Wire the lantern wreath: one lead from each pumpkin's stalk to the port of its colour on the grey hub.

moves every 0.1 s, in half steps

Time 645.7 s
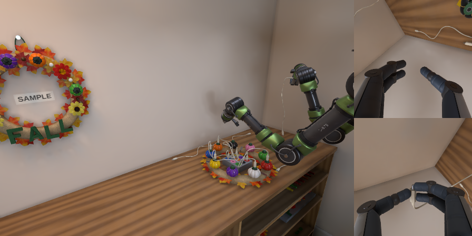C517 R688539563526547584479588458005t500488628i512509629m488511630e705604485 L586597544547538580426566512030t500524645i512477647m488477647e622604439

hold
hold
hold
hold
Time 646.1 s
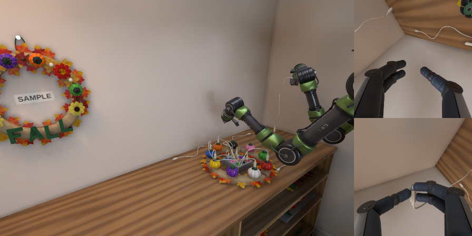C517 R688539563526547584479588458005t500488628i512509629m488511630e705604485 L586597544547538580426566512030t500524645i512477647m488477647e622604439

hold
hold
R486518498499494502500
R468538498498488506500
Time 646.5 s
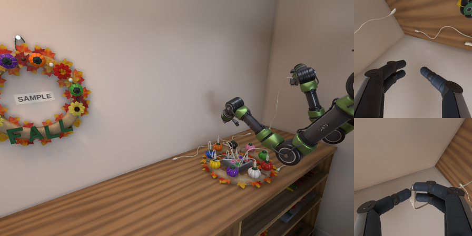C517 R688539563526547584479588458005t500488628i512509629m488511630e705604485 L586597544547538580426566512030t500524645i512477647m488477647e622604439

R451560497494480508500
R441572497493474512500
R434582498492468514500
R429586499491462516500
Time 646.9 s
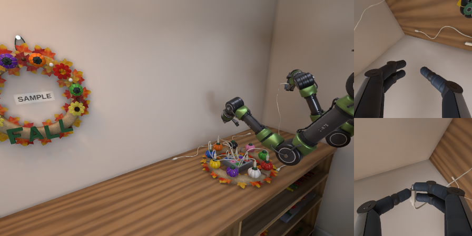C517 R680548562515550585480586453005t500488628i512509629m488511630e710608481 L586597544547538580426566512030t500524645i512477647m488477647e622604439

R427590498489460517500
R427590498488458519500
R427590498488458519500
R427588498490458520500
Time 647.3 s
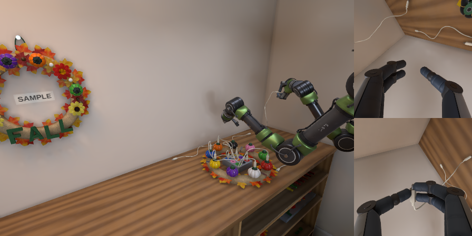C517 R666564562490556582484581443005t500488628i512509629m488511630e718612476 L586597544547538580426566512030t500524645i512477647m488477647e622604439

R427588498490458520500
R427588498490458520500
R427590498488458519500
R429588499488458519500
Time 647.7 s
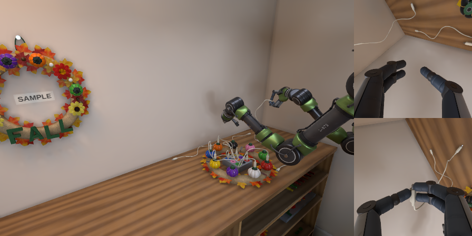C517 R653578562466558574489576436005t500488628i512509629m488511630e726614473 L586597544547538580426566512030t500524645i512477647m488477647e622604439

R429588499488458519500
R429586499490458520500 L506498502
R430586501490458520500 L521496517497506497500
R430586501490458520500 L542494535493514495500
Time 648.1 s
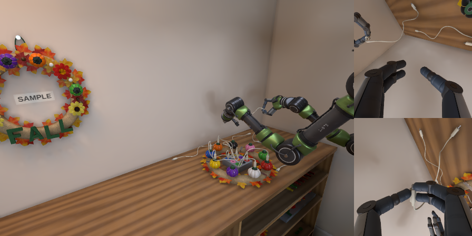C517 R641592562445558561498571430005t500488628i512509629m488511630e731616471 L586597545547538580426566512030t500524645i512477647m488477647e622604439

R430586501490458518500 L561494551490520492500
R430586501489458517500 L576500562490522492500
R433584500489460517500 L585508561490522494500
R436578502490462518500 L590518559490520494500
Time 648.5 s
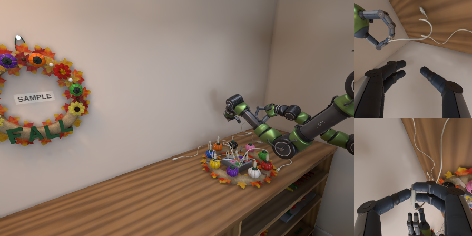C517 R629606562429555543508567426005t500488628i512509629m488511630e733616472 L596597553557539572431570517030t500524645i512477647m488477647e621600446

R445566501491468516500 L589532548492516494500
R456552501494474515500 L580542536
R471534501496482509500 L559536520
L534522508500502500500
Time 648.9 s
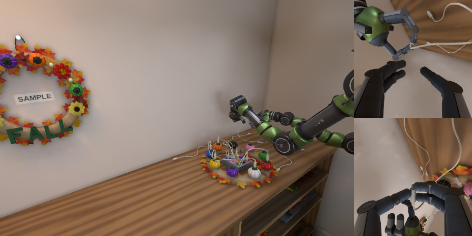C517 R622615562419551529514565425005t500488628i512509629m488511630e731615474 L608602560563541567433572519030t500524645i512477647m488477647e625600450

hold
hold
hold
hold
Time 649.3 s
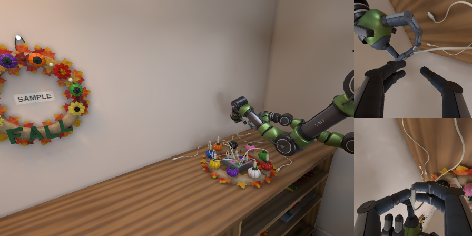C517 R620617562418551527516565425005t500488628i512509629m488511630e731615475 L611604561563541566434572519030t500524645i512477647m488477647e626600450

L517518490495502507500t500496500i500504500m500504500
Rt500508496i500495498 L534534482491506511500t500494498i500505498m500505498
L538538481491506511500t500497500i500503500m500503500
L530528486494504508500t500493498i500506498m500506498
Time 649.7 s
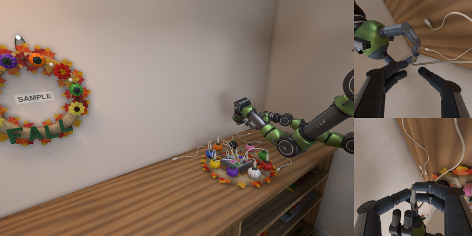C517 R620617562418551527516565425005t500488628i512509629m488511630e731615475 L615608559562546563431570518021t500520645i512481646m488481646e629602449

L516516494t500486495i500511497m500512497
Lt500501501i500499501m500499501
hold
hold
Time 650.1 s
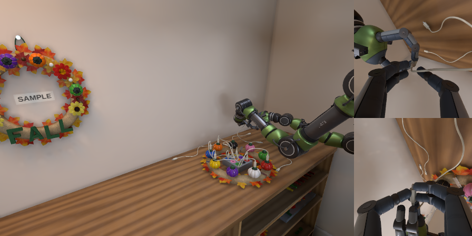C517 R620617562418551527516565425005t500488628i512509629m488511630e731615475 L616610558562547563430569518018t500518645i512483646m488483647e630602448

Lt500504501
Lm500499500
Lt500496500i500505500m500505500
R501498498 L502498496m500506500
Lt500495500i500506500
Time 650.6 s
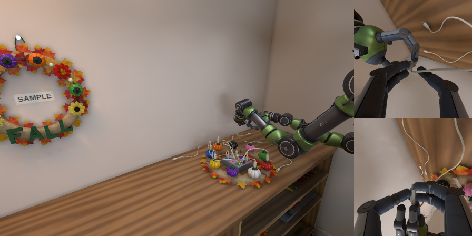C517 R620617562418551527516565425005t500488628i512509629m488511630e731615475 L616610558562547563430569518014t500516645i512485647m488485647e630602448

Lt500495500i500506500m500506500
Lt500495500i500506500m500506500
L503498497500502500500t500495500i500506500m500506500
Rm500490494 Lt500495500i500501499m500506499
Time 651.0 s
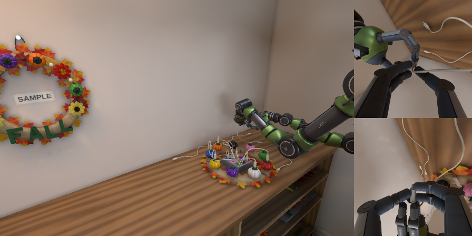C517 R620617562418551527516565425005t500488628i512509629m488511630e731615475 L616610558562547562430569518004t500511645i512490647m488491647e630602448

Lt500495500i500500499m500505499
Lt500497500i500502499m500501500
Lt500492496i500510497m500506497
Lt500486492i500515494m500511495
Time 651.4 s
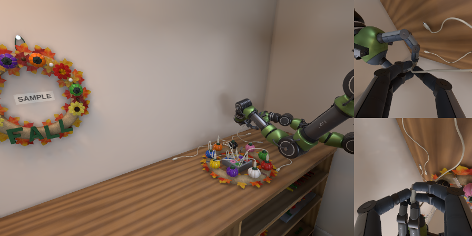C517 R620617562418551527516565425004t500488628i512509629m488511630e731615475 L616610558563547562430569518000t500507645i512491647m488496645e630602448

Lt500483490i500518492m500514493
Lt500489494i500513495m500507497
Lt500490495i500512495m500504498
Lm500504498
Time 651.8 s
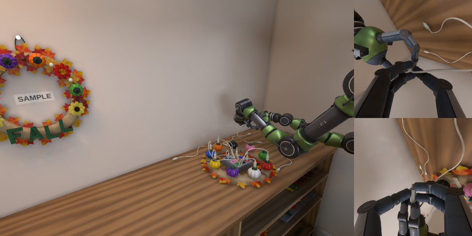C517 R620617562418551527516565425004t500488628i512509629m488511630e731615475 L616610558563547562430569518000t500506644i512491647m488499644e630602448

hold
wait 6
Ri500495498m500491495
Rt500504498i500498499m500496498
Rt500499500i500500501m500499500
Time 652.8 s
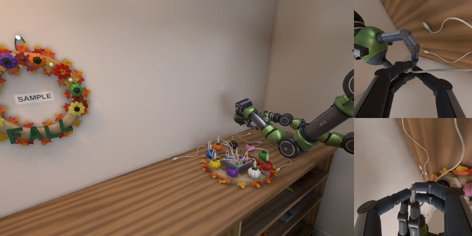C517 R620617562418551527516565425005t500488628i512509629m488511630e731615475 L616610558563547562430569518000t500506644i512491647m488499644e630602448

Rt500498500i500502500m500501500
Rt500497500i500503500m500503500
Rt500496500i500504500m500504500 Lt500487494i500514494m500507497
Rt500494500i500508500m500506499 Lt500490495i500512495m500505498
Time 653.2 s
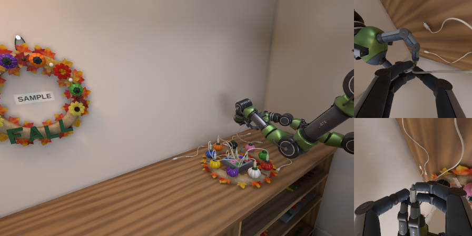C517 R620617562418551527516565425011t500485628i512512630m488514630e731615475 L616610558563547562430569518000t500506644i512492647m488499644e630602448

Rt500495501i500507501m500505500
hold
hold
hold
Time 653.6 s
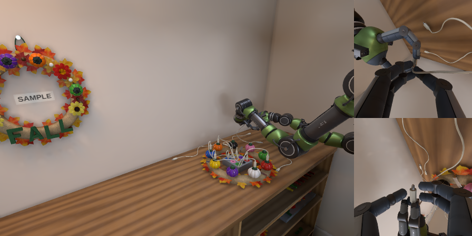C517 R620617562418551527516565425021t500480629i512518630m488518630e731615475 L616610558563547562430569518000t500506644i512492647m488499645e630602448

hold
hold
R519494495
R548488488
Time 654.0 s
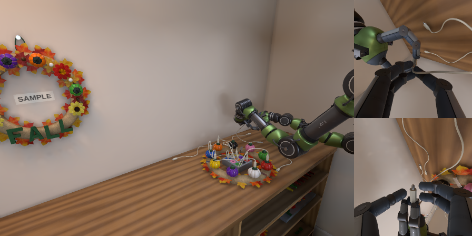C517 R621617562418551527516565425021t500480629i512519630m488518630e731615475 L616610558563547562430569518000t500506644i512492647m488499645e630602448

R572488478498500495500 L492496482498502506500
R585496468495500485500 L477492456495504513500
R577502465492498473500 L465490429489508521500
R562510465491498464500 L456492408483510530500
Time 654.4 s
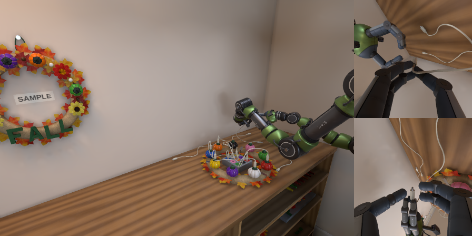C517 R632616558421556526519562424021t500480629i512519630m488518630e737617469 L614609553561552560427566518000t500506644i512492647m488499645e629603446

R545514469489498459500 L453494400479510535500
R536518472488498456500 L453498394476510538500t500488494i500514495m500507497
R530520474486498455500 L454500392472508536500t500485492i500516493m500509495
R527520477487498453500 L454504392469506537500t500483490i500518492m500510494
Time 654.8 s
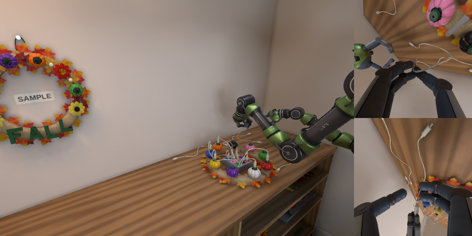C517 R639619554436574521533551421022t500480629i512519630m488518630e737617469 L606609537552569549416553515000t500506644i512492647m488500644e629605442

R523520477487498453500 L454506392468504536500t500480488i500520490m500512493
R520524478487498453500 L455510390466502536500t500478487i500521489m500513493
R518526477487498453500 L455514390465500533500t500477486i500522488m500514492
R516528476487498453500 L455518390463498532500
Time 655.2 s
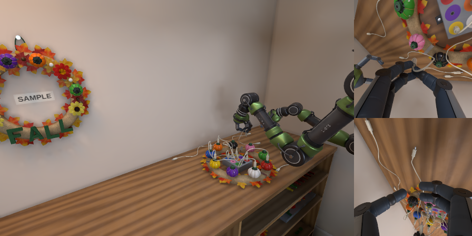C517 R643623550456589515545536418022t500480629i512519630m488518630e732616473 L599611520538585535408538508000t500506644i512492647m488502643e630607439

R516530478487498453500 L455524388462496530500
R516534478486498455500 L455532388462494528500
R513538479488498456500 L457542391467494523500
R513544479487498458500 L459552396475496518500
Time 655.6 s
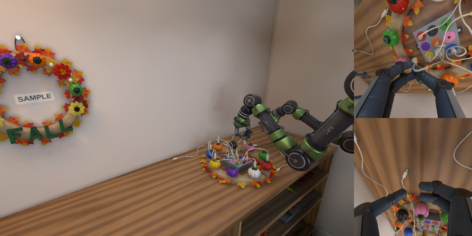C517 R646629547479597508553518417022t500480629i512519630m488518630e726614477 L591616502524595518403525499000t500506644i512492647m488502643e632610433

R510554480489498463500 L465564412483498510500
R510566482492500473500 L473572435491498505500t500482490i500518491m500508495
R506560485494500482500 L485564459t500488494i500513494m500504498
R506540492498500490500 L494542478t500490495i500511495m500502499
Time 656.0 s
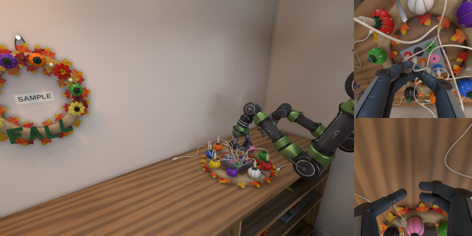C517 R647638544496600503555505417022t500480629i512519630m488518630e723613478 L586627490520597512402521496000t500506644i512492647m488501644e636613425

hold
R503506499
L501500498
hold
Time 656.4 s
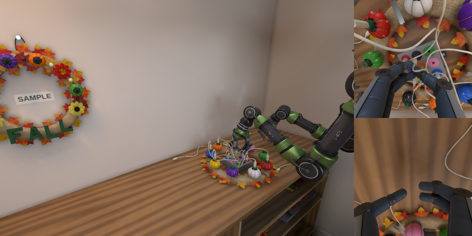C517 R648641544498600503555503417022t500480629i512519630m488518630e723613477 L586629489520597512402520496000t500506644i512492647m488500644e637614423

hold
R491498501500506500500 L503506499502500505500
R472498504500514500500 L505516498504500510500
R453498509500524500500 L507524499505500513500
R439498511500530500500 L505526498
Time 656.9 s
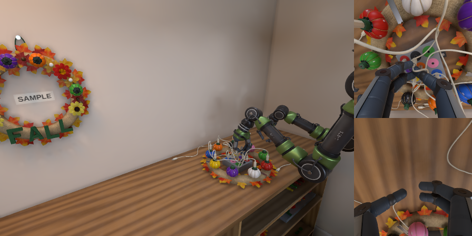C517 R644641544498600503551503414022t500480629i512519630m488518630e720612479 L586631489516598513401516496000t500506644i512492647m488500644e639615421

R432500513502534501500 L504524500
R427502515502538501500 L503522499
R427506515502538501500 L503518499
R429510514500538500500
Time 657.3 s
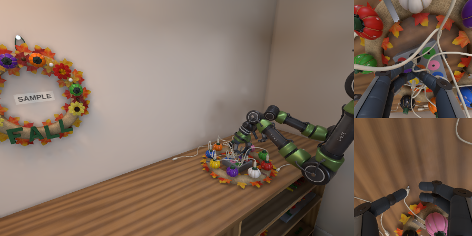C517 R633642547499600503533503406022t500480629i512519630m488518630e710607483 L586635489514598514401514496000t500506644i512492647m488500644e641615419

R436518513500534500500
R443530511500530500500 Lt500488494i500514494m500506497
R458530508502522501500 Lt500485492i500516493m500508496
R476522505 Lt500483491i500518492m500510495
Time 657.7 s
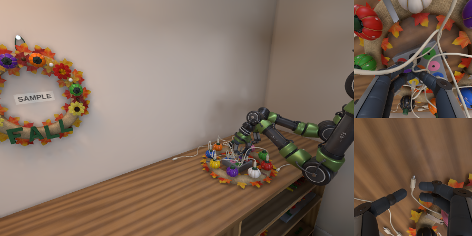C517 R624645548500600503518503402022t500480629i512519630m488518630e701601486 L586635489514598514401514496000t500506644i512492647m488500644e641615418

Lt500481489i500520491m500512494
R498502499 Lt500478487i500522489m500513492
Lt500477486m500513492
hold
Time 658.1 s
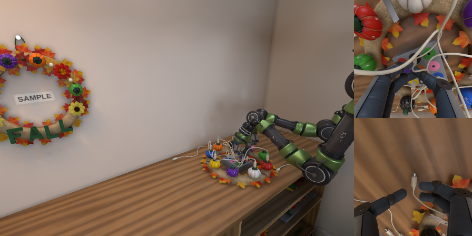C517 R622647549500600504514504401022t500480629i512519630m488518630e699600486 L586635489514598514401514496000t500506644i512492647m488502643e641615418

Li500523489
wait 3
R507508499500510500500 L503510499
R512518498500520500500 L503518499
R514538497499522502500 L503526499
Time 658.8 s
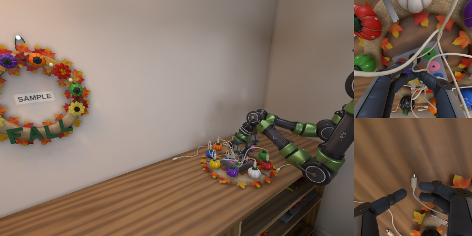C517 R622647549500600504512504401022t500480629i512519630m488518630e699600486 L586636489514598514401514496000t500506644i512492647m488502643e641615418

R512554496499518502500 L503532499
R510558498 L503532499
R504550500 L500526500
R502532501 L501512498
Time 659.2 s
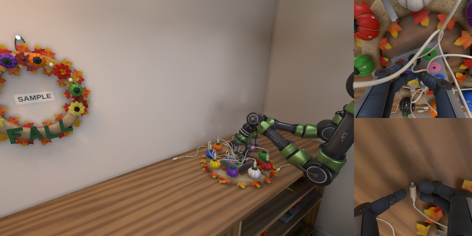C517 R624655548499600504502504400022t500480629i512519630m488518630e700601486 L586637489513598514401514497000t500505643i512491646m488502643e641615418

L501502498
L501496498
Rt500499501 L501492498
Rm500501501 L501490498
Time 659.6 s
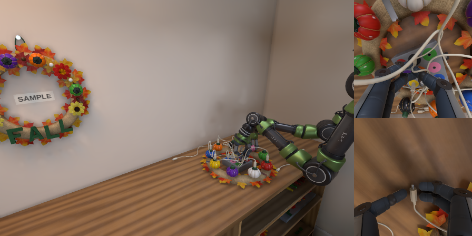C517 R624657549499600504502504400021t500481628i512519630m488518630e700601486 L586637489514598514401514496000t500505644i512492647m488502643e641616418

hold
Rt500498502i500501501 Lt500480488i500521489m500510494
Lt500478487i500523488m500512493
hold
Rt500497502i500501501
Ri500501501m500501501 L503498499t500478486
Ri500501502
Rt500496503
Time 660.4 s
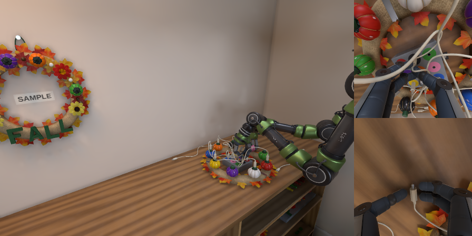C517 R624657549499600504502504400021t500481629i512518630m488519630e700601486 L586637489513598514401514496000t500505644i512492647m488502643e641616418

hold
R503506497498500499500 L503498499500500500500
Rm500501501
hold
Ri500502501m500501501
Rt500496502
Ri500503501
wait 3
Rt500504501i500495500m500495500 Lt500480488i500521489m500510494
